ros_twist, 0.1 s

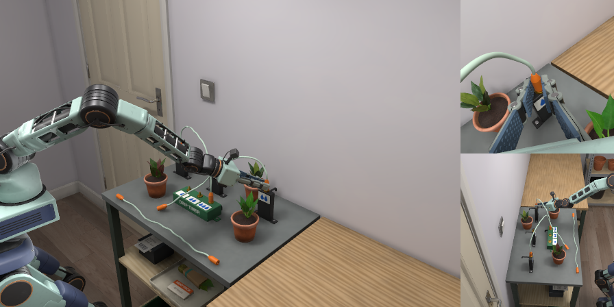R 697 -424 145, 79 -40 -46, -46 -89 -1, 17. Camera -211 -1222 827, 62 66 -42, 73 -68 0

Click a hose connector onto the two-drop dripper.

twist: {linear: {x: 0.000, y: 0.000, z: 0.000}, angular: {x: 0.00, y: 0.00, z: 0.00}}
gripper: {position: 0.000}
